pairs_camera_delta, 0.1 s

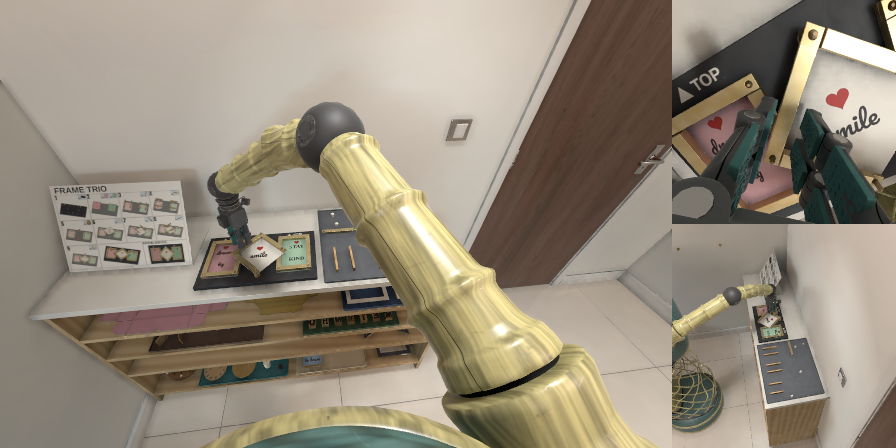R -341 58 924, 0 76 65, 78 40 -47, 25. Base. Head -9 40. Camera 721, 0 -76 -65

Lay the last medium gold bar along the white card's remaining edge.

position x=+13 y=-22 z=-13 rotation rx=+0.0 ry=+1.3 rz=+1.2 | base forward=+0 left=+0 turn_left=+0.0 | head pan=+0.1 tilt=+0.0
